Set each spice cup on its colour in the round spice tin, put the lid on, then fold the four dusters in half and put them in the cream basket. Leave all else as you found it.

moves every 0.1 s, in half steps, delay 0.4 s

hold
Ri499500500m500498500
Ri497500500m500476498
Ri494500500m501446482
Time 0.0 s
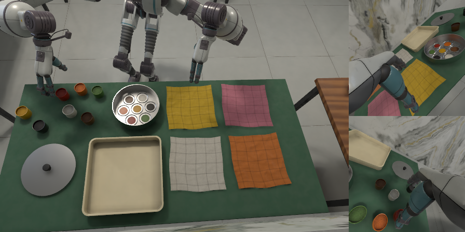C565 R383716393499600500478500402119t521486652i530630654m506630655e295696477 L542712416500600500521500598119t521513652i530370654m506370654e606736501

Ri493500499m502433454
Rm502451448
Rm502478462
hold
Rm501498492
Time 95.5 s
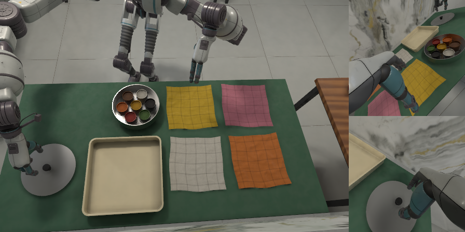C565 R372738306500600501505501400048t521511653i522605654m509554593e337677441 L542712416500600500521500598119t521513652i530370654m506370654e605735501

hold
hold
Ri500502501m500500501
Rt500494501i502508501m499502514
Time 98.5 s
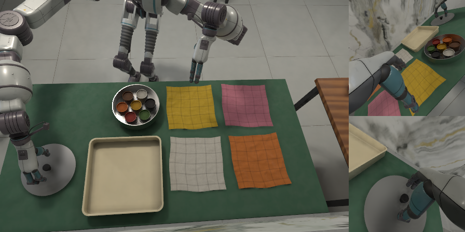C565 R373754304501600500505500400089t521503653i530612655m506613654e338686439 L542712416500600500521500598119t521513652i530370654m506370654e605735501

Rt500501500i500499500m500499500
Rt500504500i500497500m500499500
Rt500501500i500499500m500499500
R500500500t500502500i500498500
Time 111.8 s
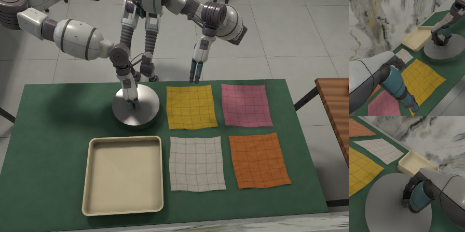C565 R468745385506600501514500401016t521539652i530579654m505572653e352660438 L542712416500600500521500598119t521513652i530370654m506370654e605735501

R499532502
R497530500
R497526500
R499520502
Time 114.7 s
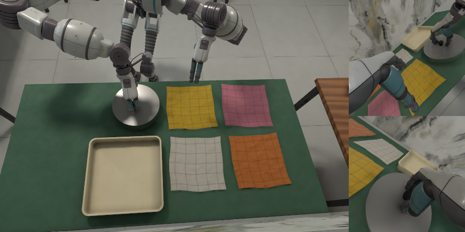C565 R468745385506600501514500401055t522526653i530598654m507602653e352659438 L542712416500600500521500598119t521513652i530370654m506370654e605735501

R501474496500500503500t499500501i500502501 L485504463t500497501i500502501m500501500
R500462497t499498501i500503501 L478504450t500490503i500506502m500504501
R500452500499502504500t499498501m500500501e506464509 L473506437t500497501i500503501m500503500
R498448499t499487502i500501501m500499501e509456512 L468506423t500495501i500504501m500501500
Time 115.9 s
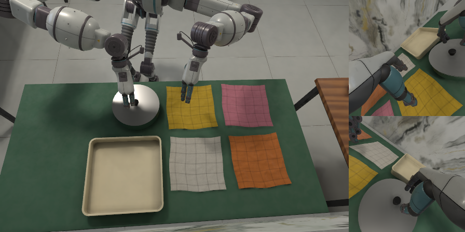C565 R463729382501600500511500401051t521523653i530593654m506594654e350650442 L530714388501600501521499598104t522503654i530383657m506376655e612696491

R420502449499510502500e462508517 L448510433t500497499i500501499m500505500
R419502448499510502500e461508518 L435510440t500497499i500503499m500504500
R420502449500510500500e468516513 L428512450t500496500i500504500m500505500
R422502448500510500500e470514513 L422512453t500496500i500505500m500504500
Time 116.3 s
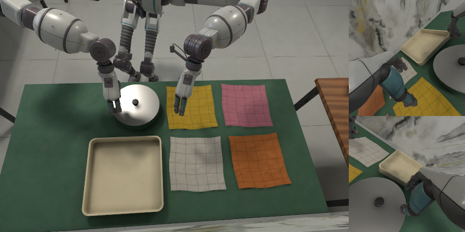C565 R448728373501600501504501400051t521522653i530594654m506594655e342651445 L523716372501600501521499598098t522501654i529384655m506382654e606663483

R422502448500510500500e472510514 L420514457t500494500i500506500m500505500
R420500449498510499500e473512512 L419514458
R420502449497510500500e476510512 L419512458t500495500i500506500m500505500
R420500449499510502500 L419512458t500492500i500505500m500503500
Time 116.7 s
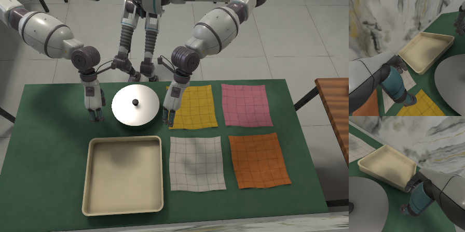C565 R431729362500600501497501400052t521522653i530594654m506594655e334653448 L510718359501600501521499598090t522497653i530386654m506388654e593644468

R423500449500510500500t500501500i500499500 L419512458t500499500i500502500m500501500
R422502448498510499500 L420512459t500497500i500503500m500503500
R426504451497510500500e490510503 L419512458t500497500i500505500m500505500
R436502459499508502500e495504504 L419514458e445522440
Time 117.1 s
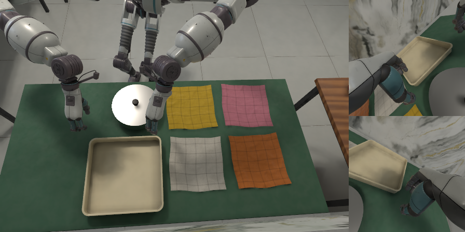C565 R414729351501600501489501401052t521522653i530594654m506594655e328656451 L492721350501600500521499598078t522491653i529393654m506393654e577635454

R453498469499506502500 L420512459t500496500i500505500m500505500e456544439
R470500480500504500500 L424514457t500496500m500501500e460556440
R486500489 L422512458t500487499i500508499m500504499e460566440
R492500497499502502500 L420514459t499499500i500502500m500502500e455564443
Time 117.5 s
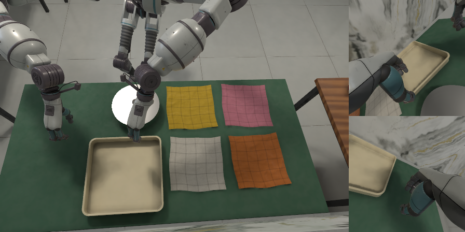C565 R397730340501600501482501402051t521523653i530593654m506594655e325659452 L474723341500600500522499598069t522487653i529397654m506397654e560631441

L428512463t499498500i501503500m500505500e451548452
L436510469i501499501m500500501e455542460
L453508476t501492500i500505500m500501500e467538470
L469506484t500500501i500501500m500501500e476522482
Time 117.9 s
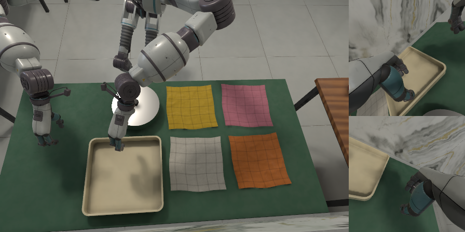C565 R389730335501600501479501402050t521523653i530593654m506594655e325660452 L457726332500600501521499598058t522480653i529403654m506401654e550642428

L484502491t500498500i500502500
L494500498t500502500i500499500m500503500
R500498500
L500500500t500501500
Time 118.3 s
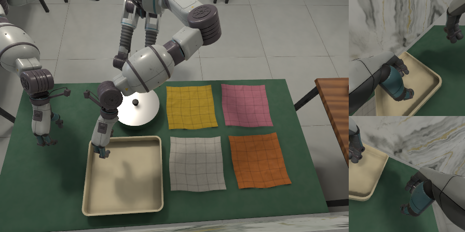C565 R389730335500600501478501402050t521523653i530593654m506594655e325660452 L444728325500600501522499598054t521479653i530405655m506404655e541652419

hold
B500501501
B500504502
B501509505
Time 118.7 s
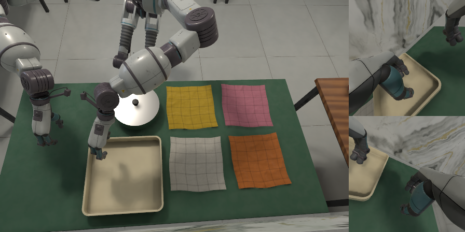C565 R389730335500600501478501402050t521523653i530593654m506594655e325660452 L441729324500600500522500598049t521476653i530407654m506406654e539653418

B501513508
R506500499500500500500 B501518511
B501522513
B502525515
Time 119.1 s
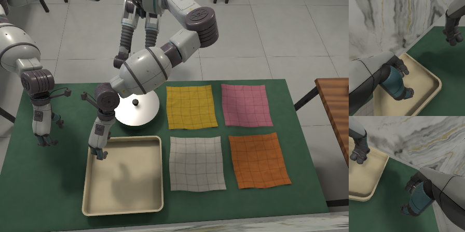C565 R390730335500600501478501402050t521523653i530593654m506594655e326660452 L442729323500600500521500598050t521477653i530407654m506407654e540653418

R501500498 B502528517
B502531519
B502534521
B502536522
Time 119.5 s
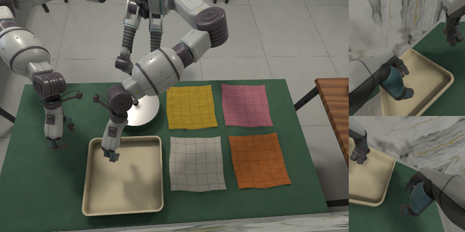C565 R404730331501600501481501402050t521523653i530593654m506594655e336660446 L456729321500600500518500598050t521477653i530407654m506407654e551653419

B502537523
B502538523
B502538523
B502537522
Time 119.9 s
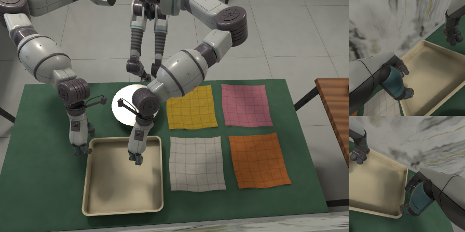C565 R429730325501600501487501401050t521523653i530593654m506594655e355660436 L482729318500600500513500599050t521477653i530407654m506407654e571653421

B502536522
B502535522
B502533520
B502530518
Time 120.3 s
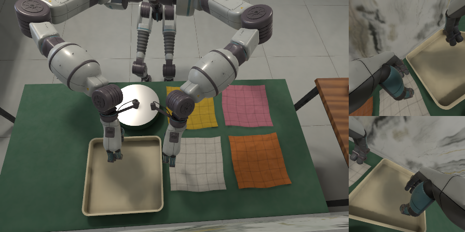C565 R462730320500600501494501400050t521523653i530593654m506594655e380660426 L515729317500600500506500600050t521477653i530407654m506407654e597653426

B501527517
B501524515
B501520512
B501516510
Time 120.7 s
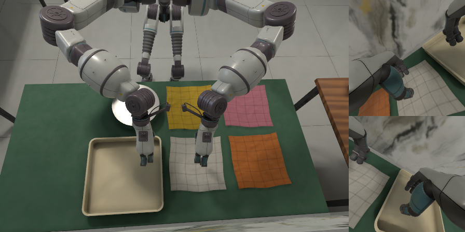C565 R492730317500600501500501400050t521523653i530593654m506594655e403660418 L545729318500600500499500600050t521477653i530407654m506407654e620653431

B501512508
B501508505
hold
hold
